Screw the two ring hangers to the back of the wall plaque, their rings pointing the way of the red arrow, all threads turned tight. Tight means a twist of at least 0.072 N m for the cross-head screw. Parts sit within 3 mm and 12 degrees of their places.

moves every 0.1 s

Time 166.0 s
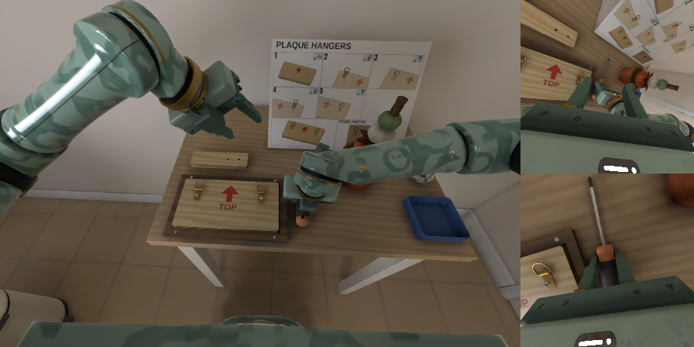C553 R526629325503595531599500489029e592552301 L492573332550579535583445506056e402564299 E501554

R500493499
R500486499
R499475500500501500500
R498465501499502501500
R495463503497506504500
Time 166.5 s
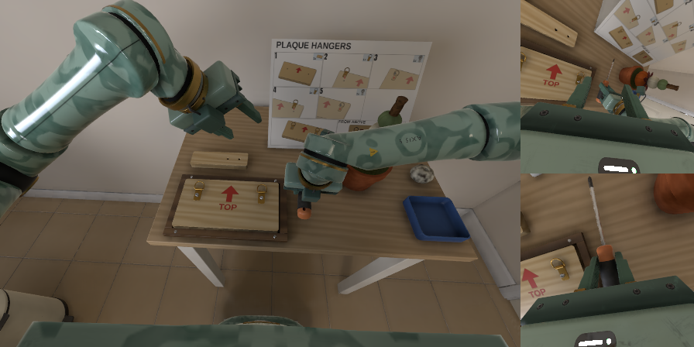C553 R525615326502596529599503484029e594545302 L492573332550579535583445506056e402564299 E501554

R491466504495510508500
R487471506493513511500
R485476507491516513500
R483481509490518515500
R483484510490518515500
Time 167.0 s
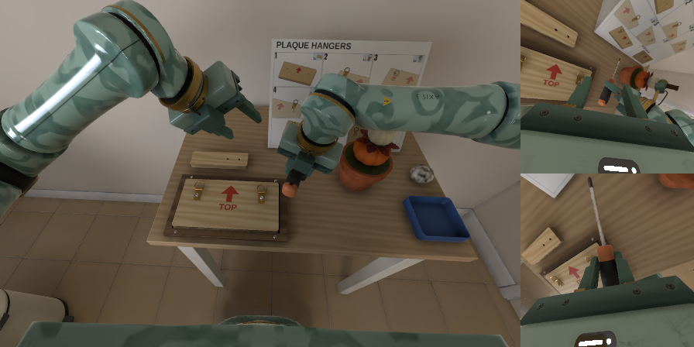C553 R518604329487598516589519458029e595546301 L492573332550579535583445506056e402564299 E501554

R482486510491519515500
R481487509491519515500
R482487509491518515500
R482487510490518516500
R482487510490518516500
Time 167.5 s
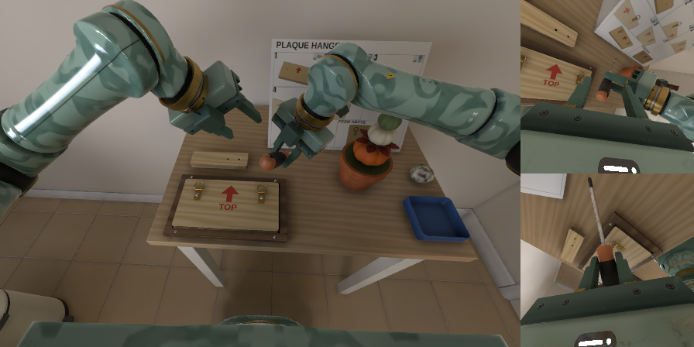C553 R508597335463593506561529427029e594553300 L492573332550579535583445506056e402564299 E501554

R482487510490519515500
R483487510491518514500
R485488509492516513500
R487490507494513511500
R490492506495510509500
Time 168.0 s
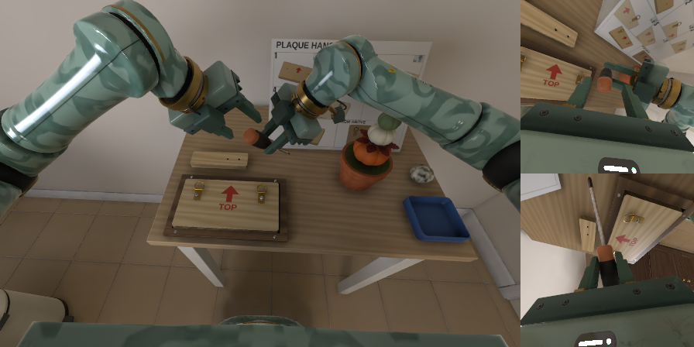C553 R500591340444583506530527409029e592560300 L492573332550579535583445506056e402564299 E501554

R493494504497507506500
R496496502498504503500
R498498500499502502500
hold
hold
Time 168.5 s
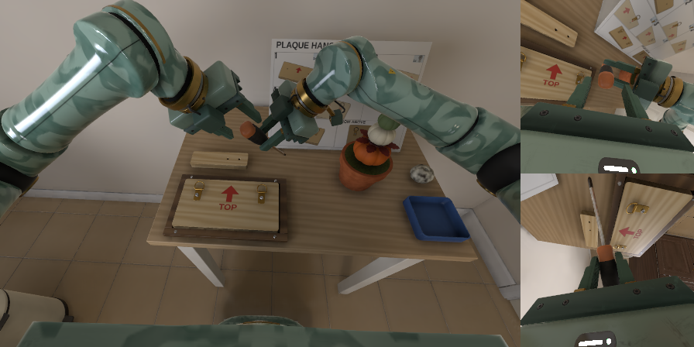C553 R499590341441580507524526406029e591563299 L492573332550579535583445506056e402564299 E501554

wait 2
L502503501500501500500
L505508504499501500500
L507514507
L509517508498501501500e511515500
L509517508
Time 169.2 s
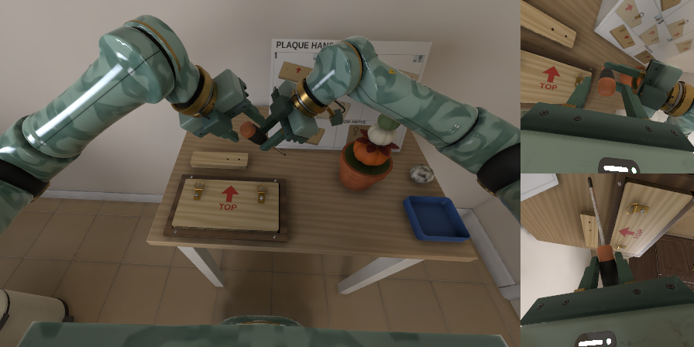C553 R499589341441580507524526406029e591562299 L494578334550580533583445506056e405568299 E501554

L509515506
L506511504
L504507502
L502503501
hold
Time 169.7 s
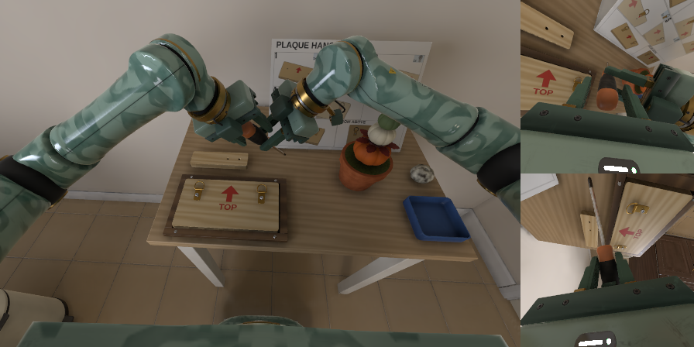C553 R499589341441580507524526406029e591562299 L497584337550580532584445506056e408572299 E501554

hold
L500499499500500500460
L500499499500500500460
L500500499500500500460
L500500499500500500471
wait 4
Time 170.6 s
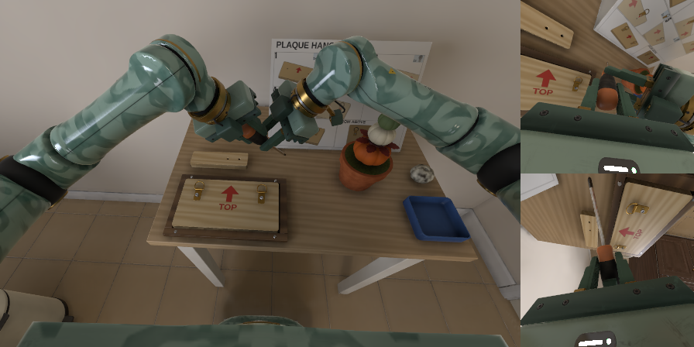C553 R499590340441580507524526406029e591562299 L498584337550580532583445506028e408572299 E501554

R500499500500500500527
hold
hold
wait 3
R503497499
R507491498
